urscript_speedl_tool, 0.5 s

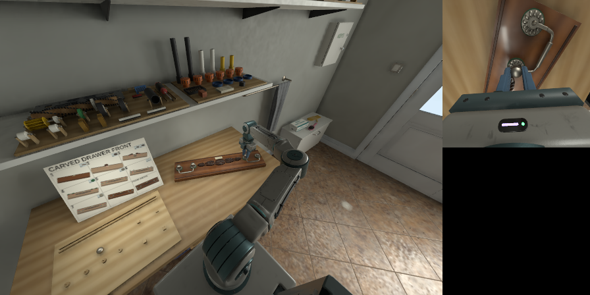R 167 707 718, -1 100 -1, 59 0 -81, 23. Base. Camera 766, 0 67 75, 100 0 0

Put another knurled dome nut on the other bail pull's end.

speedl(in_tool([0.000, 0.000, 0.000, -0.01, 0.00, 2.01]), a=5)
rq_move(231)
set_base([0.000, 0.000, 0.000])
